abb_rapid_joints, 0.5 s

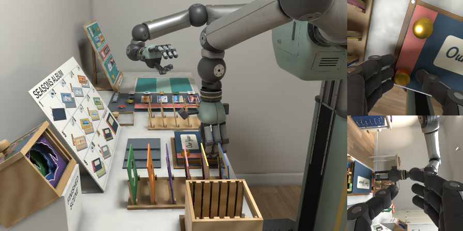R joints 89 33 -106 63 -58 96 17, 531 -92 229, -55 84 -1, -1 0 100, 20, tips 0 -20 145, 23 18 146, 0 18 147, -23 18 147. L joints 114 47 -127 121 -69 4 -99, 441 268 45, -1 6 -100, 21 -98 -6, 33, tips 0 26 145, 23 -24 146, 0 -25 147, -23 -25 146. Torso joints 724. Base. Camera 628 1123 471, -9 -93 -35, -100 9 1
T_ROB_R: MoveAbsJ [89.5,33.0,-105.5,63.5,-58.0,96.4,16.7], vmax, fine, tool0;
T_ROB_R: g_MoveTo 19.6;
T_ROB_R: Set_thumb [0.0,-19.7,145.0];
T_ROB_R: Set_index [23.0,17.8,146.3];
T_ROB_R: Set_middle [0.0,17.6,146.6];
T_ROB_R: Set_ring [-23.0,17.8,146.6];
T_ROB_L: MoveAbsJ [114.1,47.3,-127.3,121.1,-68.8,3.6,-98.8], vmax, fine, tool0;
T_ROB_L: g_MoveTo 33.2;
T_ROB_L: Set_thumb [0.0,25.6,144.5];
T_ROB_L: Set_index [23.0,-24.0,146.5];
T_ROB_L: Set_middle [0.0,-25.2,146.6];
T_ROB_L: Set_ring [-23.0,-24.9,146.5];
Set_torso [723.8];
Set_base [0.0,0.0,0.0];

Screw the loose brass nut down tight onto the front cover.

T_ROB_R: MoveAbsJ [89.5,33.1,-105.4,63.6,-58.1,96.3,16.7], vmax, fine, tool0;
T_ROB_R: g_MoveTo 19.8;
T_ROB_R: Set_thumb [0.0,-20.1,144.9];
T_ROB_R: Set_index [23.0,18.4,146.1];
T_ROB_R: Set_middle [0.0,17.7,146.5];
T_ROB_R: Set_ring [-23.0,17.6,146.8];
T_ROB_L: MoveAbsJ [118.8,48.5,-124.9,123.4,-72.8,8.3,-97.8], vmax, fine, tool0;
T_ROB_L: g_MoveTo 33.5;
T_ROB_L: Set_thumb [0.0,26.6,145.2];
T_ROB_L: Set_index [23.0,-24.3,146.4];
T_ROB_L: Set_middle [0.0,-24.7,146.5];
T_ROB_L: Set_ring [-23.0,-24.7,146.5];
